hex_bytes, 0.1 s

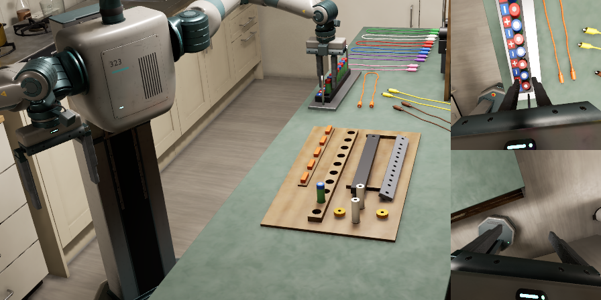R -429 692 1204, 0 100 0, -79 0 -62, 128. L 262 892 2114, 1 100 2, 91 0 -42, 35. Base. Camera 960, -5 47 88, 99 11 0

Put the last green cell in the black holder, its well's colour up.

800800800800800800000806802744800800800BAD800800800
